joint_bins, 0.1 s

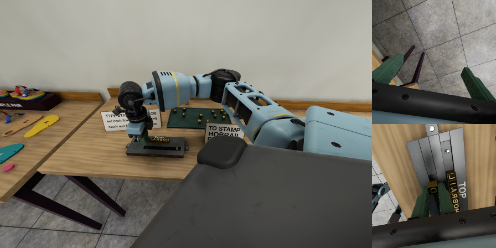R joints 115 47 -89 103 -91 90 22, 509 -236 70, 1 0 -100, 56 -83 0, 17. L joints 148 55 -88 107 -63 111 -123, 419 285 313, 0 0 -100, 0 100 0, 110. Torso joints 412. Base. Head -52 41. Camera 162 -66 466, 46 -59 -66, -79 -61 0

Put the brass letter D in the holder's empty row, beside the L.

126 128 127 127 126 126 128 0 128 128 128 128 128 128 128 255 128 128 128 128 128 128
